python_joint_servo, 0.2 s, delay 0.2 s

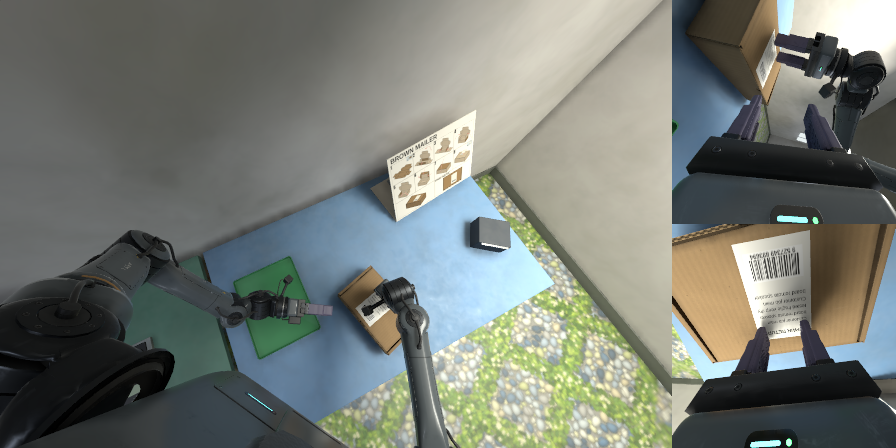R joints 0 6 -31 83 -19 -78 69, 363 -80 900, 3 -1 -100, 34 94 0, 44. L joints 18 43 -109 83 42 26 -53, 226 72 959, 42 -88 -21, 9 -19 98, 60. Torso joints 702. Base. Camera 209 28 1809, 32 18 -93, 49 -87 0
right.servo_j([0.003, 0.112, -0.536, 1.441, -0.331, -1.354, 1.209])
right.gripper.move(0.044)
left.servo_j([0.311, 0.744, -1.909, 1.456, 0.741, 0.454, -0.932])
left.gripper.move(0.060)
torso.move(0.702)
base.move(0.000, 0.000, 0.000)

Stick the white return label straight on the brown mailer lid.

right.servo_j([0.011, 0.115, -0.549, 1.409, -0.320, -1.323, 1.208])
